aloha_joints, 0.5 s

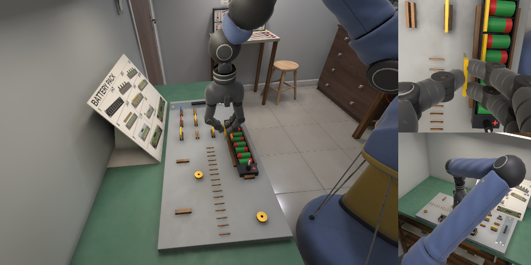R joints -21 136 18 118 -66 34 -11, 604 -468 939, -8 -5 -100, -87 49 5, 0, tips 0 -10 176, 15 11 177, -15 11 177. Torso joints 470. Base. Camera 930 -92 1332, -40 -66 -64, -83 55 -5
[-0.367, 2.381, 0.321, 2.054, -1.144, 0.592, -0.189, 0.00, 0.000, -0.010, 0.176, 0.015, 0.011, 0.177, -0.015, 0.011, 0.177, 0.470, 0.000, 0.000, 0.000]

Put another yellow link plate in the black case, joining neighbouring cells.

[-0.435, 2.368, 0.422, 2.121, -1.168, 0.555, -0.085, 0.00, 0.000, 0.016, 0.160, 0.015, -0.010, 0.167, -0.015, -0.009, 0.168, 0.469, 0.000, 0.000, 0.000]
